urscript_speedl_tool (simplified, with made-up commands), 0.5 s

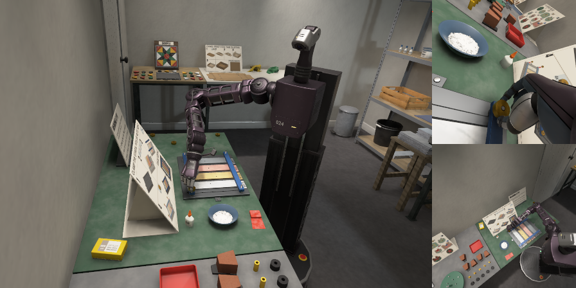R -47 718 977, 0 100 1, -20 1 -98, 8, tips 5 28 103, 14 60 105, 6 36 58, -8 34 52, -17 33 47. Base. Camera 765, 3 46 89, 100 -7 0

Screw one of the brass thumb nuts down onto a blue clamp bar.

speedl(in_tool([0.006, 0.004, 0.002, -0.01, 0.02, 0.62]), a=5)
rq_move(254)
set_thumb([0.007, 0.003, -0.004])
set_index([0.000, 0.000, 0.000])
set_middle([0.000, 0.000, -0.007])
set_ring([-0.001, 0.002, -0.006])
set_little([-0.001, 0.000, -0.007])
set_base([0.000, 0.000, -0.002])
